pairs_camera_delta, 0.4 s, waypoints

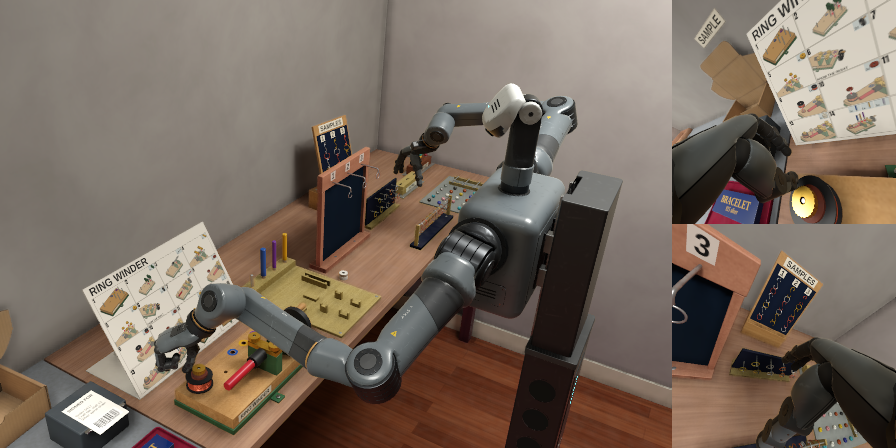R 237 -156 2141, -5 88 47, -50 -43 75, 96, tips 17 -11 122, 29 104 124, 6 105 125, -13 40 67. L -349 316 1446, -5 88 47, 100 4 4, 12, tips 19 -29 123, 26 -70 125, 6 -44 75, -13 -40 66. Base. Camera 1069, 4 -88 -47

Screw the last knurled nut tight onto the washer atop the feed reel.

R: position x=+0 y=+0 z=-1 grip=-1 thumb thumb_x=+0 thumb_y=+0 thumb_z=+0 index index_x=+0 index_y=+0 index_z=+0 middle middle_x=+0 middle_y=+0 middle_z=+0 ring ring_x=+0 ring_y=+0 ring_z=-1 | L: position x=+38 y=+8 z=-14 rotation rx=+0.1 ry=-0.1 rz=+0.1 grip=+6 thumb thumb_x=-2 thumb_y=+5 thumb_z=+1 index index_x=+0 index_y=+0 index_z=+0 middle middle_x=+0 middle_y=+0 middle_z=+0 ring ring_x=+0 ring_y=+0 ring_z=+0 | base forward=+0 left=+0 turn_left=+0.0
